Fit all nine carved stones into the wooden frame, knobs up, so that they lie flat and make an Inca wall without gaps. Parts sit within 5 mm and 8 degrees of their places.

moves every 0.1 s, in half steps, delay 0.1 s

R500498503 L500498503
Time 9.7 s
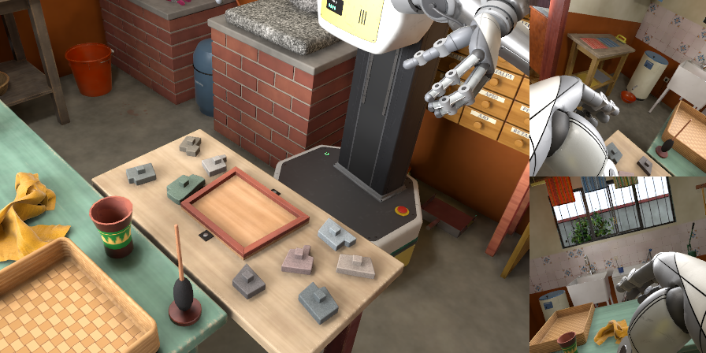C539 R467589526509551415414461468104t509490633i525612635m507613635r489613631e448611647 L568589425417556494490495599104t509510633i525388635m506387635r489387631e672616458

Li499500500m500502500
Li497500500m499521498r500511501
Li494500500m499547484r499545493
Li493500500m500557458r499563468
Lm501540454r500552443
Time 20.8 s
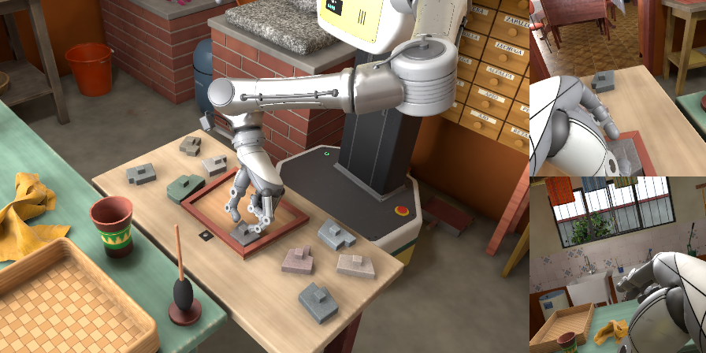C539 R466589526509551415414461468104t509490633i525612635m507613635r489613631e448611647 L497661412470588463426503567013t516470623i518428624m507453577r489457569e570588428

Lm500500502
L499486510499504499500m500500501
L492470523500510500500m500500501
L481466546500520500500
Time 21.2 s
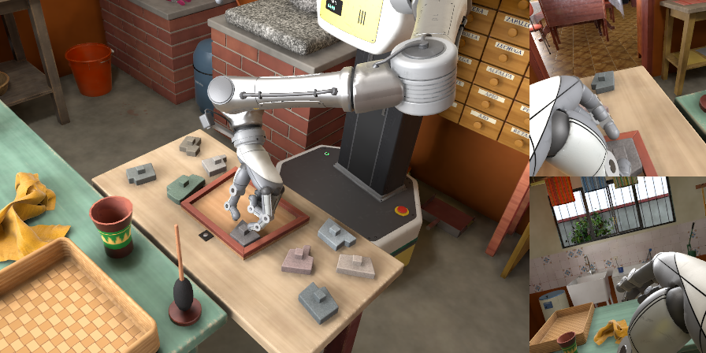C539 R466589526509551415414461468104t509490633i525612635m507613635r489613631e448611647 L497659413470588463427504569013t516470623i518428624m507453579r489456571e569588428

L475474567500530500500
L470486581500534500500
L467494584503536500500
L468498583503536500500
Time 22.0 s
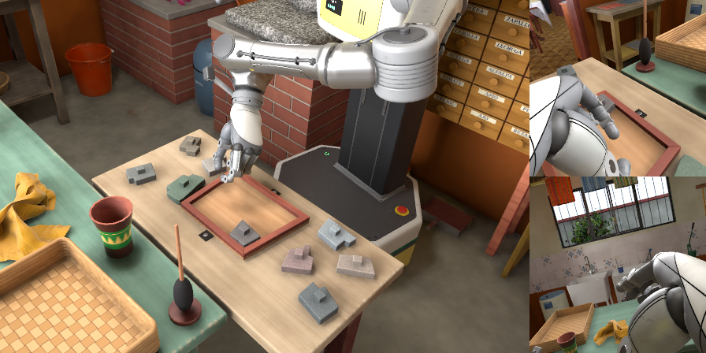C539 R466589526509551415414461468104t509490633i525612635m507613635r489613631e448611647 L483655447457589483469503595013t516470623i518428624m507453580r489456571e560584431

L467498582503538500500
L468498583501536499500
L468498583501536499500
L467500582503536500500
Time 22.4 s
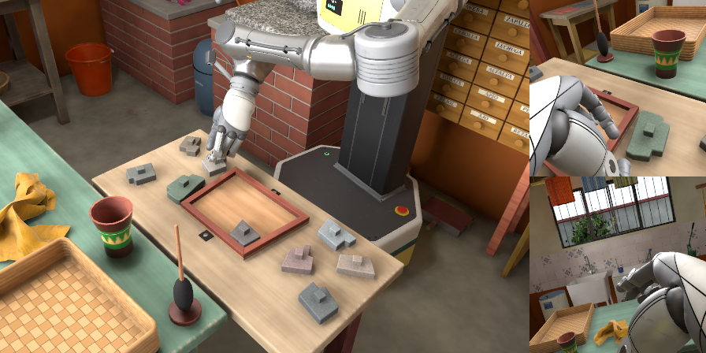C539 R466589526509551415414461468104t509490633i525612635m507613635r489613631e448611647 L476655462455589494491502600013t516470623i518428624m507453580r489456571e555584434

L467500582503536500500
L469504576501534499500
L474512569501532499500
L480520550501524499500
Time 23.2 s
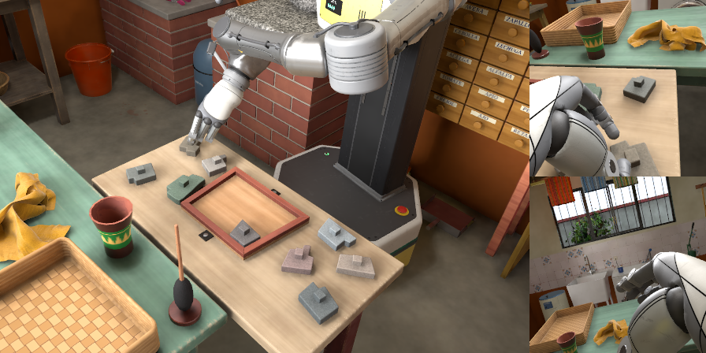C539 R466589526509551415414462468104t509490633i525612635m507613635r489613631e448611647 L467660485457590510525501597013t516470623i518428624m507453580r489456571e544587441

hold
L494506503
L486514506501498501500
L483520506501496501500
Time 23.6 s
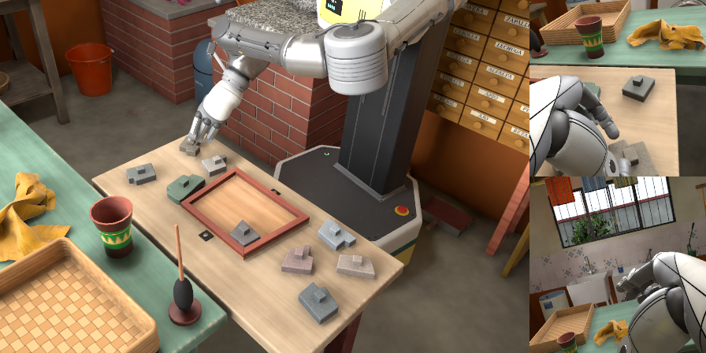C539 R466589526509551415414461468104t509490633i525612635m507613635r489613631e448611647 L466662486457590511525500597013t516470623i518428624m507453580r489456571e543588442

L487518505t500497500i500502500
L494514500t501494500i501505500
L500510500i501505500
Lt501494500i501505500
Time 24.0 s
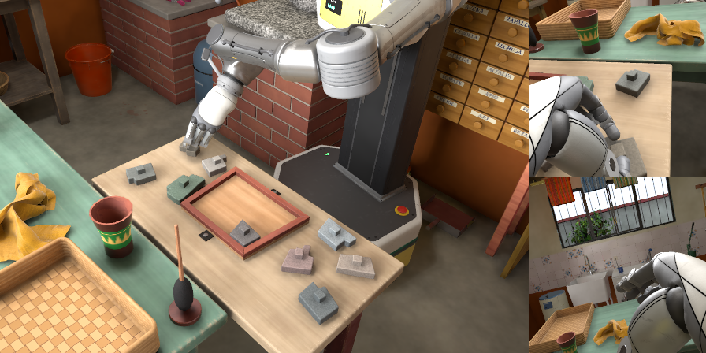C539 R466589526509551415414461468104t509490633i525612635m507613635r489613631e448611647 L463665486457589510524500597007t517466623i518432624m507453580r489456571e542591443

Lt500499500i500505500
Lt500498499i500501499
Lt501493498i501506497m500500499r500500499
Lt501487495i502511494m500500496r500500497
Lt501485494i502514493
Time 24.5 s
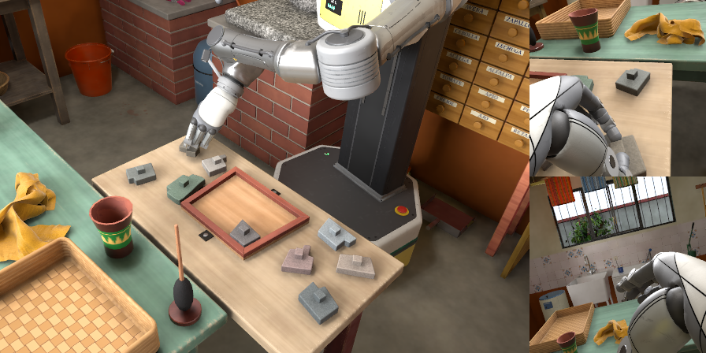C539 R466589526509551415414461468104t509490633i525612635m507613635r489613631e448611647 L464666486457589510524500597003t517463622i519434623m507453578r489456570e542591443

Lt501486494m500500496r500500497
Lt501485495m500500497r500500497
L501494501t501485495m500500497r500500497
L503474500t501485495i503514494m500500497r500499497
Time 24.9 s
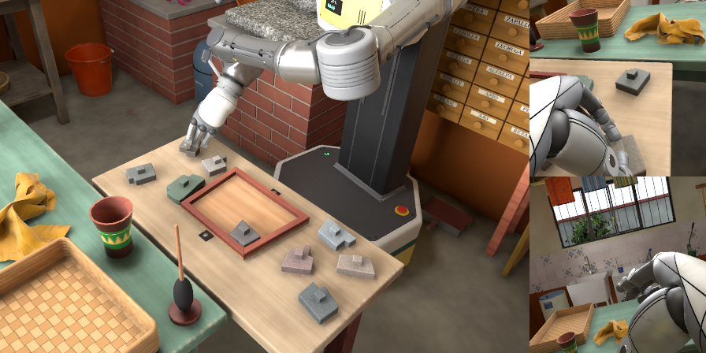C539 R466589526509551415414461468104t509490633i525612635m507613635r489613631e448611647 L464666486457589511524500597002t518462622i518435623m507453574r489456566e542591443

L504452496500496500500t501486495m500500497r500499497
L507440479500488500500t501486494m500500497r500499497
L512446461500478500500t501487495i501512494m500500497r500499497
L517464444500468500500t501486494i501513493m500499498
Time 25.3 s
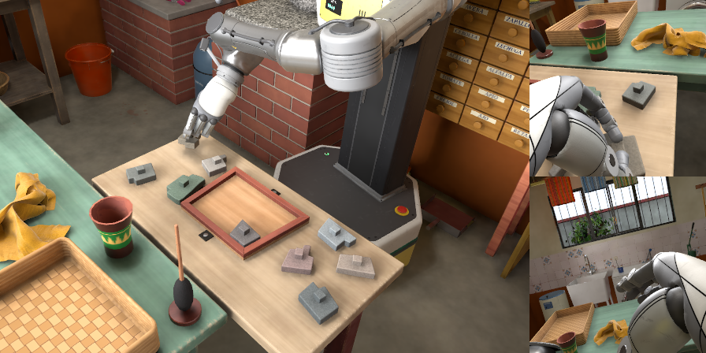C539 R466589526509551415414461468104t509490633i525612635m507613635r489613631e448611647 L465656482456590507516500599002t518462623i519435624m507453570r489455562e543585441

L520480439500464500500t501486494m500499498r500499499
L521494434500462500500t501486494m500499499r500499499
L521496434500462500500t501486494m500499499
L522498436499462499500t501486494
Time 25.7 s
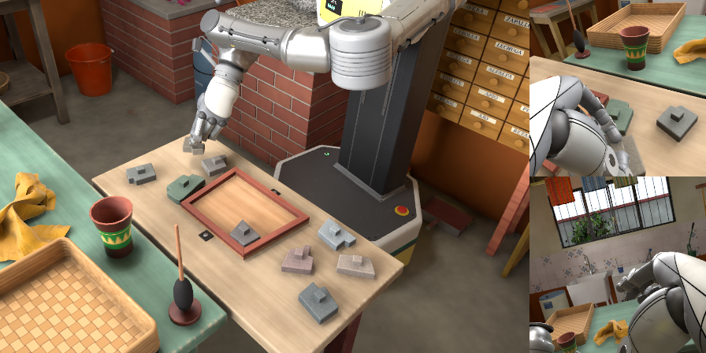C539 R466589526509551415414462468104t509490633i525612635m507613635r489613631e448611647 L468654468456590496490499599002t517462623i519435624m507452568r489454560e546585439

L522498436499462499500t501486494
L520498436500462500500t501486494e504496498
L520498436500462500500t501486494e501486499
L521496434500462500500t501486494e501484499
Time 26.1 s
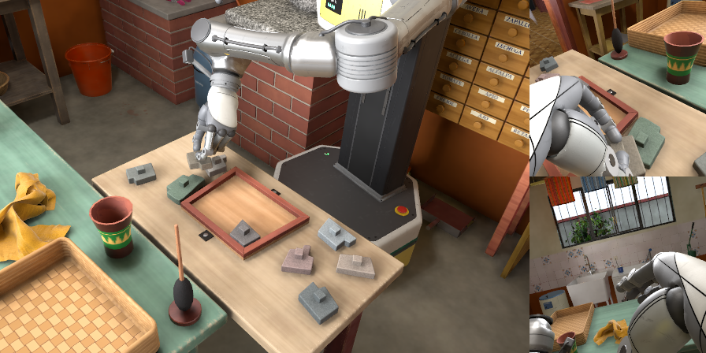C539 R466589526509551415414461468104t509490633i525612635m507613635r489613631e448610648 L472654455459590484463500593003t517462623i519435624m507451568r489454560e548583438

L521498434499462499500t501486494e499480499
L518494434500462500500t501486494e497486503
L518500437500462500500t501486494e500502500
L518508443500464500500t501486494e499516501
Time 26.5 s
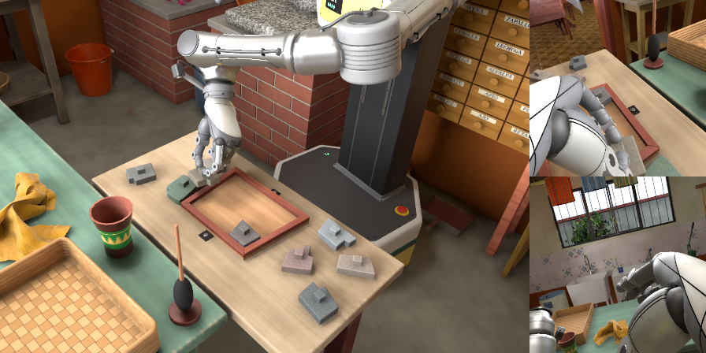C539 R466589526509551415414461468104t509490633i525612635m507613635r489613631e448610648 L475654442464590475442500582003t517462623i519435624m507451568r489454560e548581438

L517520450499470499500t501486494e499524501
L512524464500480500500t501486494e497524503
L507526481499490501500t501486494e496520504
L506518494499496501500t501486494
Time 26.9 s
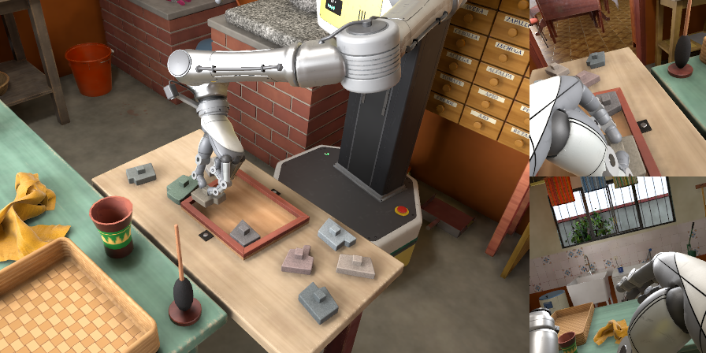C539 R466589526509551415414462468104t509490633i525612635m507613635r489613631e448610647 L478659432470590468428500569003t517462623i519435624m507451568r489454560e549585438

L503506500t501485494
Lt501485494
Lt501486494
Lt501486493
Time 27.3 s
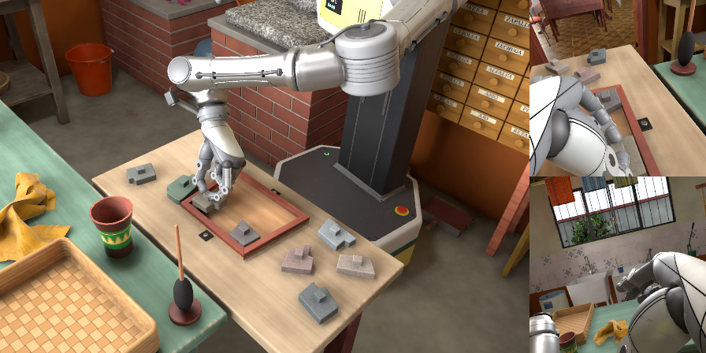C539 R466589526509551415414461468104t509490633i525612635m507613635r489613631e448610648 L478660432470590468427500568003t517462623i519435624m507451568r489454560e548586438

L501494501502500507500t501485493
L503494500503500514500t501485494
L504496498503500511500t501485494
L503500500t501486494
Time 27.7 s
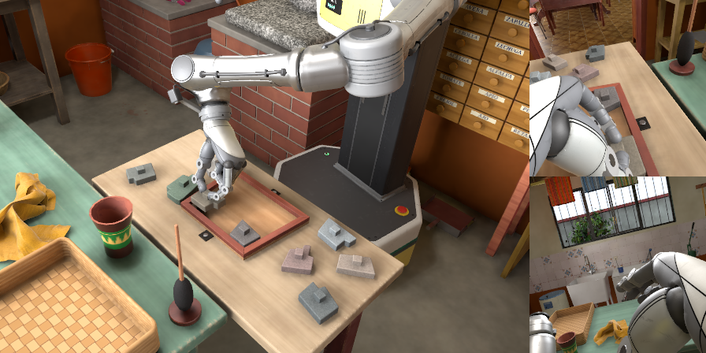C539 R466589526509551415414461468104t509490633i525612635m507613635r489613631e448610648 L478660432464588469427494568003t517462623i519435624m507451568r489454560e551586436

L501504501501500501500t501485494
L501508501t501485494
L500508500t501485494
L497508500t501485494
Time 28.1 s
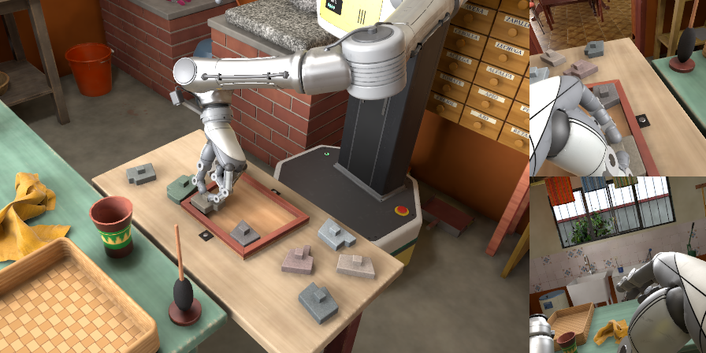C539 R466589526509551415414461468104t509490633i525612635m507613635r489613631e448610648 L478661432463588470427493568003t517462623i519435624m507451568r489454560e551587436

L497506500t500485494
L500506500t500485494
L501504501t500485493
Lt500486494
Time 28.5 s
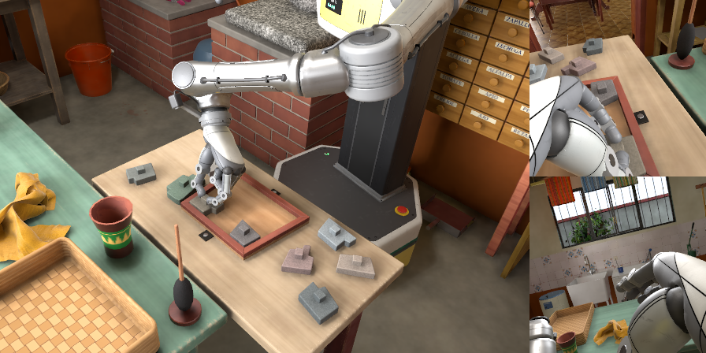C539 R466589526509551415414461468104t509490633i525612635m507613635r489613631e448610648 L477663432463588470427493568003t518462622i518435624m507451568r489454560e550588437

Lt500486494
Lt500486494
L503498500t500486494
Lt500486494
Lt500486494
Lt500486494
Lt500486494
Lt500486494
Lt500486494
Lt500486494
Lt500486494
Lt500492497i502508497
L500500500t500499500i500501500
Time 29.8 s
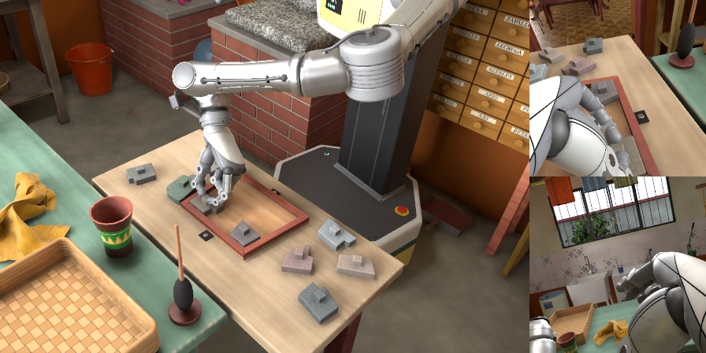C539 R466589526509551415414461468104t509490633i525612635m507613635r489613631e448610648 L478663432463588470427493568003t518462622i519435624m507451568r489454560e550588437

Lt500501500i500499500
hold
L501498501t500502500i500499500
L501494501i500499500
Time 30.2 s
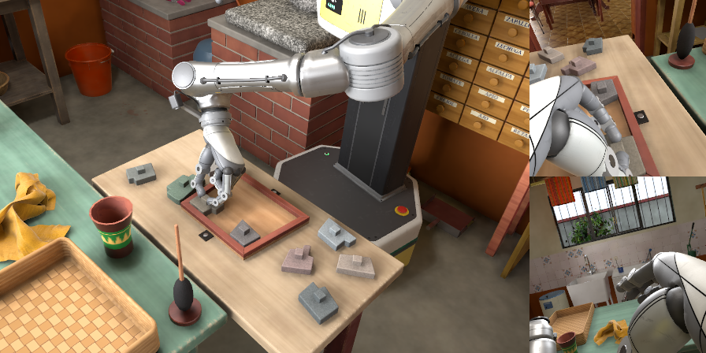C539 R466589526509551415414461468104t509490633i525612635m507613635r489613631e448610648 L477663432464588470427493568005t517463622i519434624m507451568r489454560e550588437

L500490500t499505500i499495500
L501486499t499506500i499494500m500501505r500502505
L503486500i499496500m500501506
Li500499500m500500506r500501506
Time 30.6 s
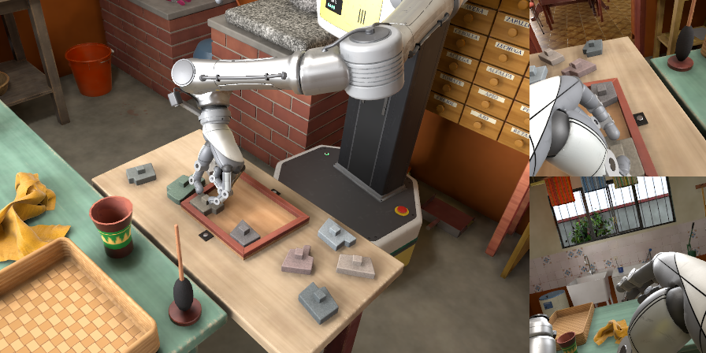C539 R466589526509551415414461468104t509490633i525612635m507613635r489613631e448610648 L477661432463588470427493568012t517468622i518428624m507452571r489455563e550587437

Lm500500506r500501506
L503498500i500501500m500500506r500501506
Lm500501505
L496490504500502500500m500500502
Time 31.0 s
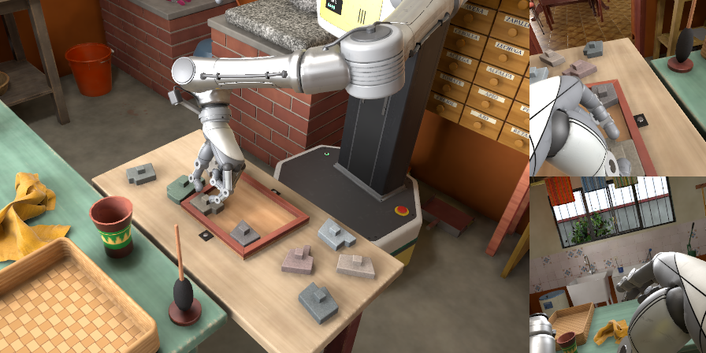C539 R466589526509551415414461468104t509490633i525612635m507613635r489613631e448610648 L477661432463588470427493568013t516470622i518429624m507453579r489457571e550587437

L486476512500504497500m500500501
L468468525503508494500
L446470542505514491500
L428480556505518489500
